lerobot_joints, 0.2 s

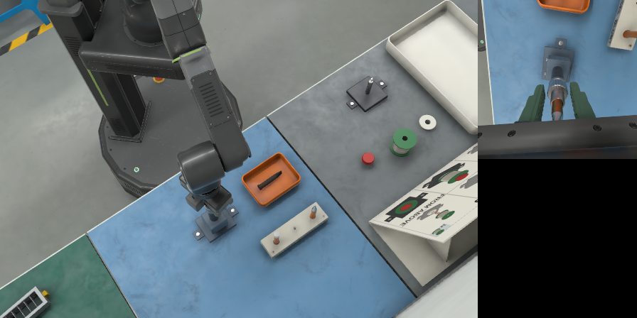R joints 57 49 71 0 60 66, 317 -523 140, 0 0 -100, 84 -55 0, 35. Torso joints 486. Camera 497 -907 1312, -10 39 -91, 99 15 -5
{"j1.pos": 57.4, "j2.pos": 48.7, "j3.pos": 71.2, "j4.pos": 0.0, "j5.pos": 60.0, "j6.pos": 65.7, "grip.pos": 32, "t1.pos": 485.7}

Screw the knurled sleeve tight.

{"j1.pos": 57.3, "j2.pos": 48.7, "j3.pos": 71.1, "j4.pos": 0.0, "j5.pos": 60.2, "j6.pos": 38.2, "grip.pos": 32, "t1.pos": 485.7}
